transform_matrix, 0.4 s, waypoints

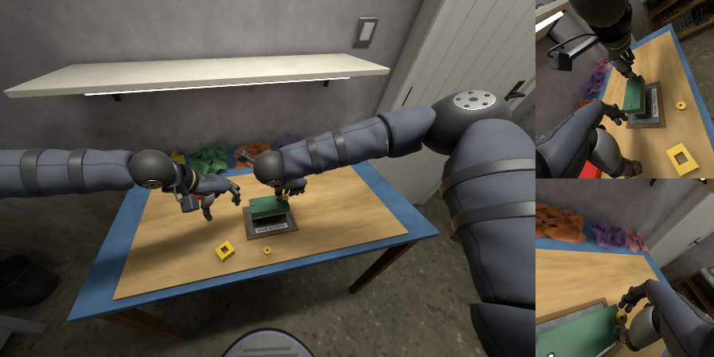R 511 -71 121, 1 1 -100, 77 -64 0, 29, tips 15 25 124, 24 68 126, 6 68 125, -10 40 66, -22 40 59. L 450 115 145, 0 0 -100, -65 76 0, 71, tips 15 -4 125, 24 -89 126, 6 -89 125, -10 -40 66, -21 -39 60. Base. Head -2 43. Camera 133 -2 556, 73 -2 -69, -3 -100 0
right matrix: 0.638 0.770 0.007 0.511 0.770 -0.638 0.010 -0.071 0.013 -0.001 -1.000 0.121; gripper: 0.029; thumb: 0.015 0.025 0.124; index: 0.024 0.068 0.126; middle: 0.006 0.068 0.125; ring: -0.010 0.040 0.066; little: -0.022 0.040 0.059
left matrix: -0.761 -0.649 -0.004 0.450 -0.649 0.761 -0.001 0.115 0.004 0.002 -1.000 0.145; gripper: 0.071; thumb: 0.015 -0.004 0.125; index: 0.024 -0.089 0.126; middle: 0.006 -0.089 0.125; ring: -0.010 -0.040 0.066; little: -0.021 -0.039 0.060
base: 0.000 0.000 0.000
head: -0.033 0.755

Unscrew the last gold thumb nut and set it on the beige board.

right matrix: 0.835 0.550 -0.001 0.509 0.550 -0.835 0.001 -0.069 0.000 -0.001 -1.000 0.121; thumb: 0.015 0.024 0.124; ring: -0.010 0.040 0.065; little: -0.021 0.040 0.059
left matrix: -0.761 -0.649 -0.005 0.450 -0.649 0.761 -0.001 0.115 0.005 0.002 -1.000 0.145; gripper: 0.070; middle: 0.006 -0.090 0.125; little: -0.022 -0.040 0.059
